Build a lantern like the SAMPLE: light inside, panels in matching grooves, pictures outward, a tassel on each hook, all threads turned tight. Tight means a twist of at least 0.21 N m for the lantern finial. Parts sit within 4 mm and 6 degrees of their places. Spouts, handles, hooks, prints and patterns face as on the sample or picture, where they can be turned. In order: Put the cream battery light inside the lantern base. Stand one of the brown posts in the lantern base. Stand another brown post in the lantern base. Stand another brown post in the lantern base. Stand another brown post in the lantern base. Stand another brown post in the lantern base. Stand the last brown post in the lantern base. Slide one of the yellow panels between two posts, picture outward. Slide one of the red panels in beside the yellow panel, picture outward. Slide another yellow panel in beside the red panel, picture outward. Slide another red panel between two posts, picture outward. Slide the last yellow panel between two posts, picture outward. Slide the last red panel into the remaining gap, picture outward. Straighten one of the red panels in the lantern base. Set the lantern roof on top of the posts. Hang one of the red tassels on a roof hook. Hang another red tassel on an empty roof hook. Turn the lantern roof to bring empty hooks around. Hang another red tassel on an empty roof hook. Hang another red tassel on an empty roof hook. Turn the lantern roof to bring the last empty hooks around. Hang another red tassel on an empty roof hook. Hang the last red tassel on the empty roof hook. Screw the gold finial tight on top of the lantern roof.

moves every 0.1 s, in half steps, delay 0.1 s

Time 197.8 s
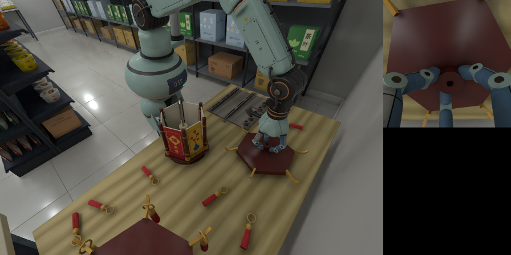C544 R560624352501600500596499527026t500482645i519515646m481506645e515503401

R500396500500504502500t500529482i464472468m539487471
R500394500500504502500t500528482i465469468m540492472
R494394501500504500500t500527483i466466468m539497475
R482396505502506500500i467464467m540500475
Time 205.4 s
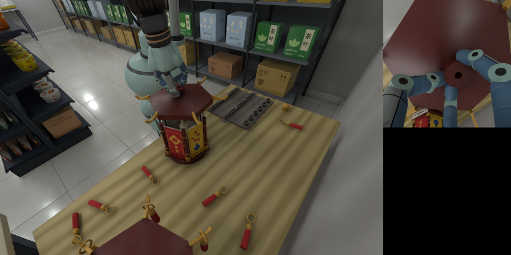C544 R482570364509599507590495456022t500492642i538498647m497510642e467452426

R500472498t500507496i457499485m508487493
R500482500
hold
hold
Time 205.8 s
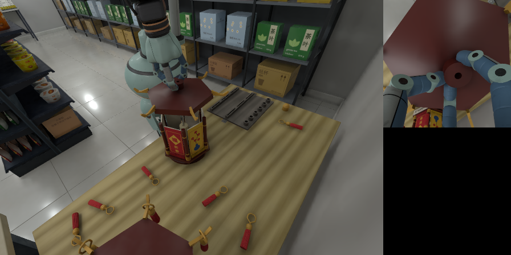C544 R482567364508599507590495456021t500490643i535504648m492506643e466451428

Ri462490484m514493490
Ri467486485m516497491
R502498502498494502500t500508495i472484486m515501492
R503498504496490503500t499507497i473485488m513502494
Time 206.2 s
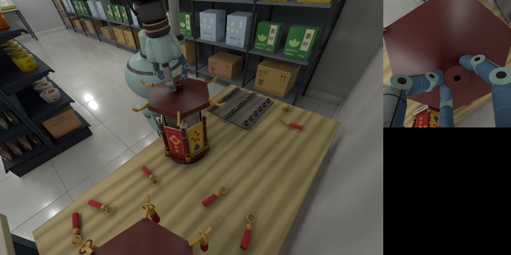C544 R482567364508599507591496458022t500489643i535505649m491506643e467451428

R505498503496488503500t499505497i473488489m511502495
R505498503496486503500t499503498i472492490m508500496
R505498503497486505500t499502499i472493491m506498497
R505498505497486505500t499502499i472494491m505498497
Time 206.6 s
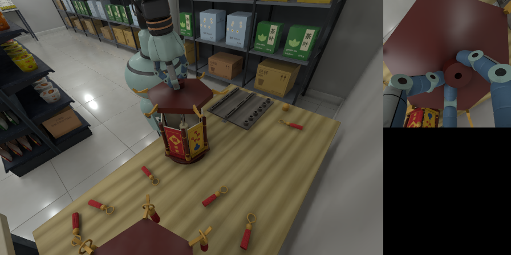C544 R483566365505600504594497467022t500491643i537501648m494509642e467451430

R505496505496486503500t499502499i473495491m505499497
R503496504496486503500t499502499
R503498504496486503500i473495492m506500498
R505498505496488503500t499502500
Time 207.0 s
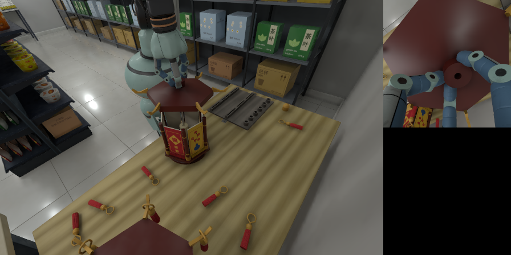C544 R484566366502600502597498478022t500490643i537502648m493509642e468450432

R505498505496488503500t499502500i474495492
R505498503498488502500
R502498502
hold
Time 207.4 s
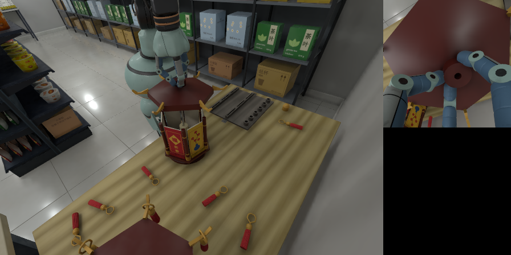C544 R484566367500600500599500485023t500490644i537502648m493509643e468449433

Rt499502499m506500497
hold
R502498500t499503498i473493491m508500496
R513488494500502500500t499504497i472492490m509499495
R530476487500504500500t499504497
R550470481502508498500t499503498
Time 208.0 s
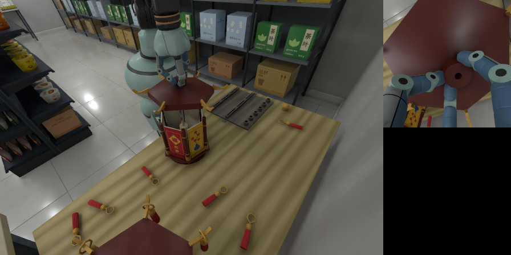C544 R486564366500600500599500484022t500491643i537502648m494510643e469449433

R567472474502512498500t499502499
R577484471502514498500t499502499
R578498468502514498500t499502499
R574516469504514497500t499502499m507499496
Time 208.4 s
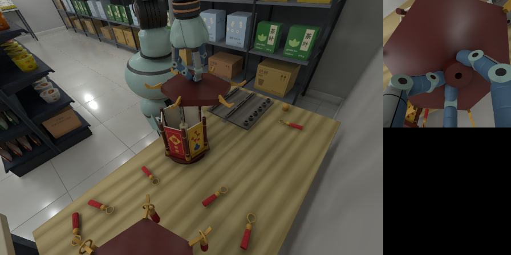C544 R501559360501600501597499475022t500491642i537501648m495510642e475453428

R573530471503514495500t499502499
R571536471501514496500t499502499
R571538471501514496500t499502499
R571538471501514496500t499502499
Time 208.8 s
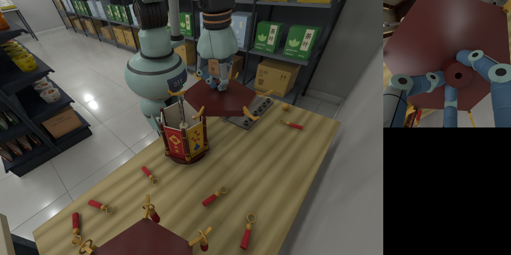C544 R517566354503600503594498465022t500491642i537501648m494510642e483461418

R571538471499514496500t499502499
R571540473499514496500t499502499
R569540474501512496500t498502499
R567542472501512496500t498502499
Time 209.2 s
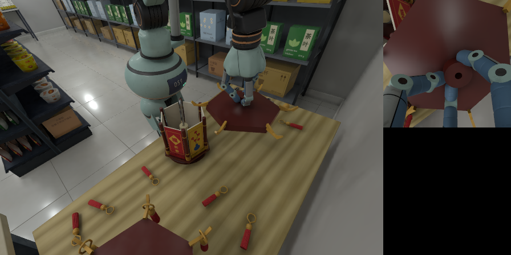C544 R533575348506600504589497455022t500491642i537501648m494510642e492471409

R561548473502514498500t498502499
R553558478500512498500t498502499
R544566481499510496500t498502499
R532574487499510496500t498502499
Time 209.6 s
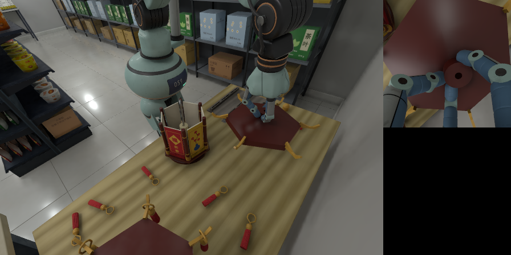C544 R546587342507600504585496447022t500491642i537501648m494510642e500484402

R521580491500508498500t498502499
R512584496500506498500t498502499
R504584497500506498500t498502499
R498584500500504498500t498502499
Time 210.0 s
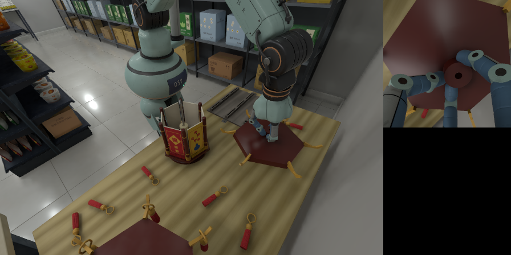C544 R550605340509599504581495442022t500491642i537501648m494510642e504496397

R498582500500504498500t498502499
R498574500500504498500t498502499
R498564500t498502499
R500546498t498502499
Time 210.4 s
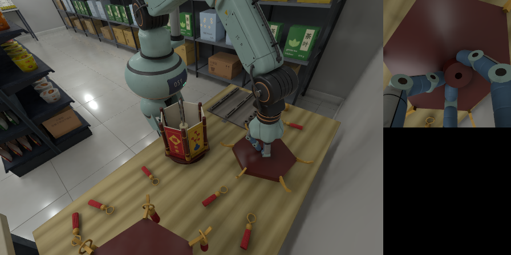C544 R550622341510599504580495440022t500491642i537501648m494510642e507506394

R500536500t498502499
R500526500t498502499
R500518500t498502499
R500510500t498502499
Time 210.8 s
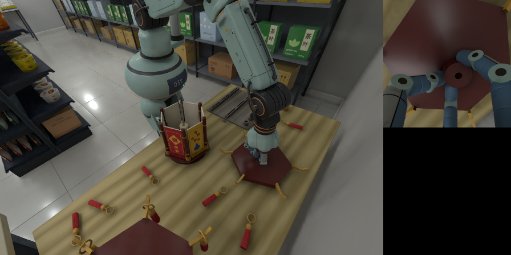C544 R550630340510599504580494440022t500491642i537501648m494510642e507511392

Rt498502499
Rt498502499
Rt498502499
Rt499502499i478492493m506499497
Rt499501500i491498498m502500499
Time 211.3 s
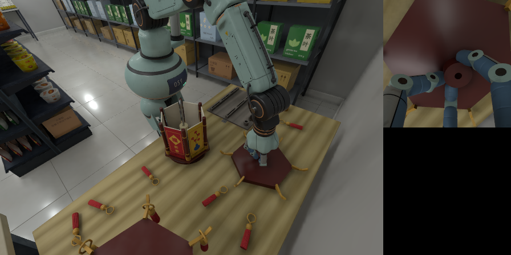C544 R550630340511599504580494440023t500491642i537500647m494510642e507511392

Rt500499500i501501500m499500500
R500500500t500497500i502502500m497502500
Rt500495500i503503500m495503500
Rt500477503i507509499m482508503
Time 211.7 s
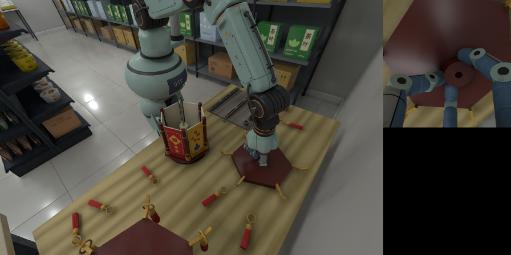C544 R550630340510599504580494440028t500488643i541501647m492511642e507511392

Rt500474503i503515498m480507504
Rt500481502i496515499m482505503
Rt500492501i491508500m489502502
Ri489504500m494501501
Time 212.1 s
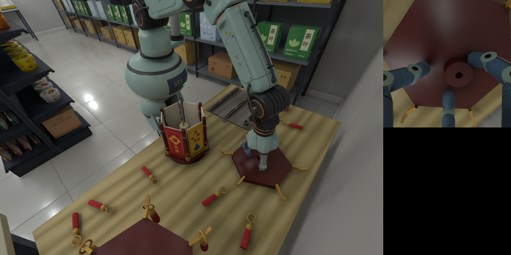C544 R550630340510599504580494440058t500465646i539517646m472518646e507511392

hold
Ri493501500
Ri495500500m499500500
Ri498500500
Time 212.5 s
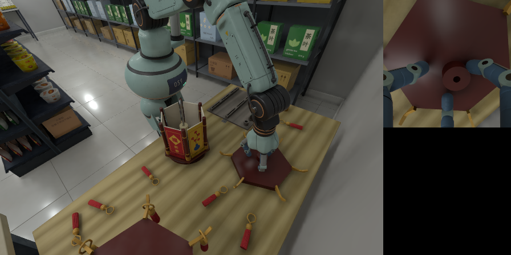C544 R550630340510599504580494440056t500464646i531518647m470518646e507511392

hold
hold
R507500503497498507500
R513498504496496513500
R515498506494494513500
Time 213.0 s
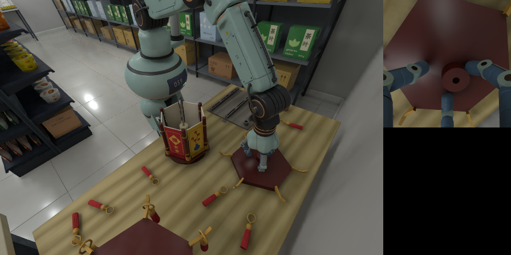C544 R551630341507600503580496441056t500464646i531518647m469518646e509512393

R513498504494494511500
R508498501497496508500
R502500500
hold
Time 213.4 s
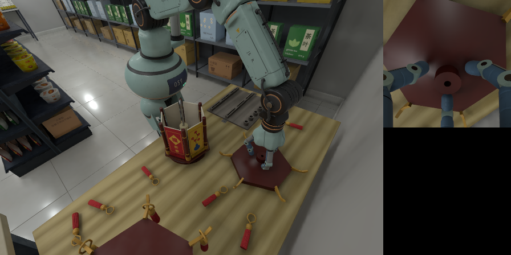C544 R553630341500600500583500444056t500464646i531518647m469518646e512513395

hold
Rt500504500i496497500m504498500
hold
Rt500504500i496497500m504498500
Rt500504500i496498500m504497500
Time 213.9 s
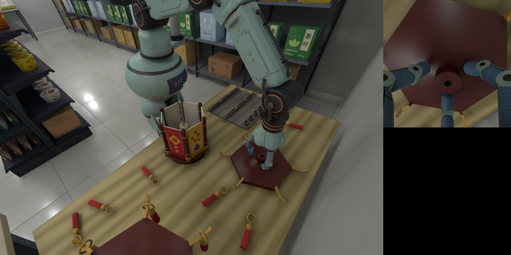C544 R553630341500600500583500444049t500468646i528516647m472516646e512513395

Rt500504500i496498500m504497500
Rt500504500i496498500
Rt500504500i496498500m504498500
Rt500504500i496498500m504498500
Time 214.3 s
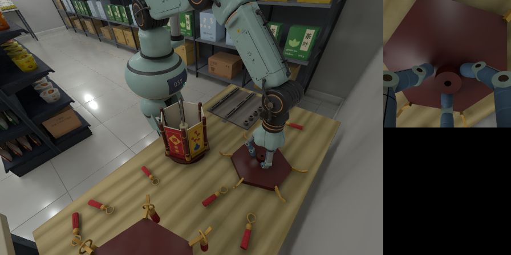C544 R553630341500600500583500444039t500472646i524514647m476514646e512513395

Rt500504500i496497500m504498500
Rt500504500i496497500m504498500
Rt500504501i499500500m499500500
Rt500499500i498499499m501499499
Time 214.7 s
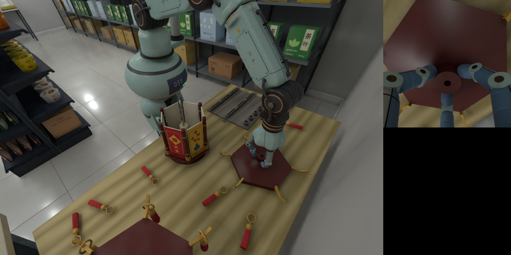C544 R553630341500600500583500444032t500477647i521512647m478512647e512513395

Rt500504498i491495496m508496497
Rt500509496i485491493m515492494
Rt500512495i483490492m517490492
Rt500512495m516491492
hold
Rm516492493
hold
R500496500
R500480500
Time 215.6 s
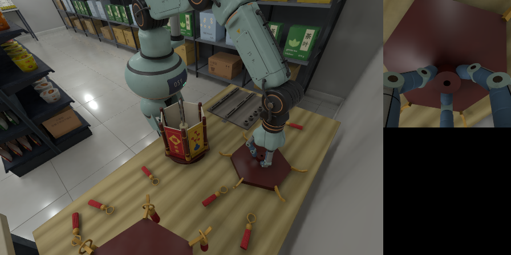C544 R553630341500600500583500444029t500477646i520511646m481511646e512513395

R500462500
R500446500
R500436500
R500420500
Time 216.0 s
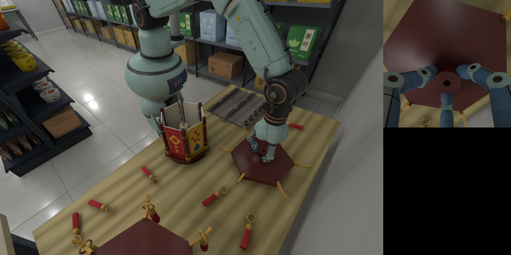C544 R553619341500600500583500444029t500477646i520511646m481511646e510505397

R500410500
R498404502
R496404503
R490402503
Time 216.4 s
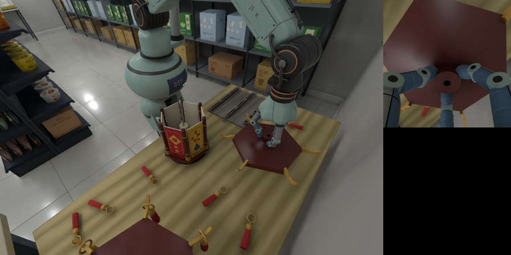C544 R553599341500600500583500443029t500477646i520511646m481511646e507492401

R484406504
R477406507
R471408510
R466410513
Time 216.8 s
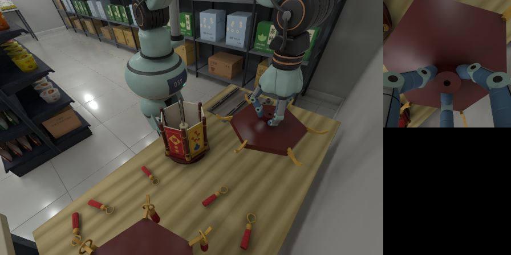C544 R548578343500600500582500443029t500477646i520511646m481511646e501479407

R462418516
R468434513
R477454509
R488476504
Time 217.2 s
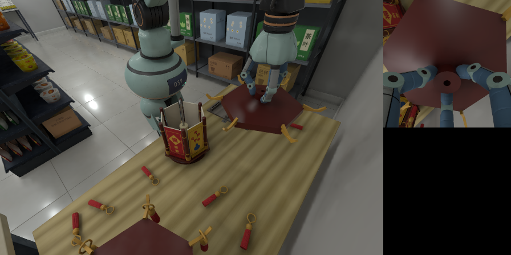C544 R541563346500600500582500443029t500477646i520511646m481511646e494470413

hold
hold
hold
R479500507500502500500
